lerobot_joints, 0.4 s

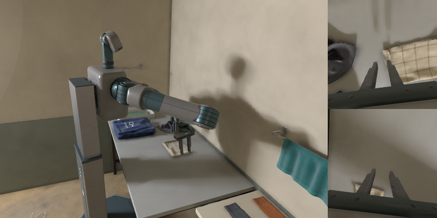R joints 81 60 -115 132 -125 69 -3, 438 -300 132, 14 -1 -99, -99 10 -14, 44. L joints 65 19 -91 85 68 -78 55, 599 48 60, 0 -2 -100, -24 -97 2, 30. Torso joints 835. Base. Camera -331 -1260 900, 49 79 -36, 85 -52 2
{"right_j1.pos": 81.1, "right_j2.pos": 59.7, "right_j3.pos": -114.6, "right_j4.pos": 132.3, "right_j5.pos": -125.0, "right_j6.pos": 69.3, "right_j7.pos": -2.9, "right_grip.pos": 35, "left_j1.pos": 65.2, "left_j2.pos": 19.3, "left_j3.pos": -91.0, "left_j4.pos": 85.5, "left_j5.pos": 67.5, "left_j6.pos": -78.1, "left_j7.pos": 54.6, "left_grip.pos": 24, "t1.pos": 835.0, "forward.pos": 0.0, "left.pos": 0.0, "turn_left.pos": 0.0}

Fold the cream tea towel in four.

{"right_j1.pos": 81.1, "right_j2.pos": 59.7, "right_j3.pos": -114.6, "right_j4.pos": 132.3, "right_j5.pos": -125.0, "right_j6.pos": 69.3, "right_j7.pos": -2.9, "right_grip.pos": 35, "left_j1.pos": 66.5, "left_j2.pos": 19.3, "left_j3.pos": -91.5, "left_j4.pos": 88.1, "left_j5.pos": 67.6, "left_j6.pos": -80.2, "left_j7.pos": 53.5, "left_grip.pos": 24, "t1.pos": 835.0, "forward.pos": 0.0, "left.pos": 0.1, "turn_left.pos": 0.0}
